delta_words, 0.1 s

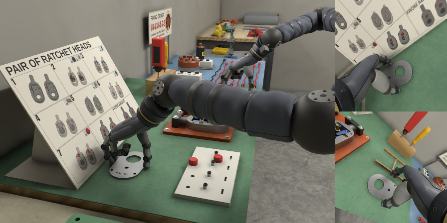R 272 383 1227, -1 100 0, -95 -1 30, 84, tips 15 -2 124, 24 96 126, 6 97 125, -10 40 66, -22 39 60. L -93 406 705, -1 100 0, 96 1 -29, 72, tips 15 -4 125, 24 -92 125, 6 -91 125, -10 -40 65, -21 -39 59. Base. Camera 422, 0 37 93, 100 0 0

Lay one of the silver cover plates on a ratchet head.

R right 0 close 1t500500500i500500500m500500500r500500500l500500500 L right 0 close 28t502460494i498519500m499519497r500500497l500500498 B500500500
